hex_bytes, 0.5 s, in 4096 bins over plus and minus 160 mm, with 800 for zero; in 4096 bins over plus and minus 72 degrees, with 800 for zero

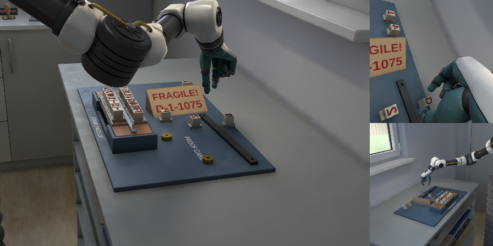R 89 422 1183, 0 100 0, 46 0 89, 16, tips 15 25 124, 15 69 125, 6 44 74, -9 41 66, -21 40 59. Base. Camera 548, 2 41 91, 100 -5 0

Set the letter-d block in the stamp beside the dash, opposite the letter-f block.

804804800800800800D518008008008008008008008008008008008008008008006F1601860
